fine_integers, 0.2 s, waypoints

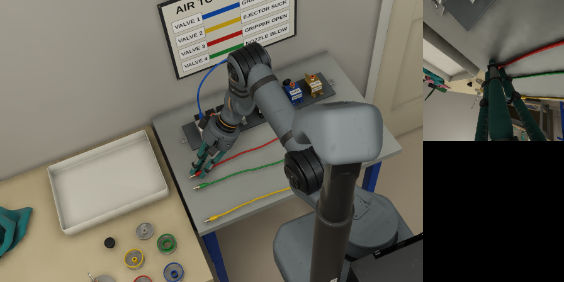R 550 264 21, -4 58 -81, 5 -81 -58, 23. Base. Camera -339 367 1403, 57 -11 -81, -35 -93 -13
54993,26396,2089,-25224,-802,350,2314,0,0,0

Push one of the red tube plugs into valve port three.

54910,26579,1889,-25223,-802,350,1216,1,12,3
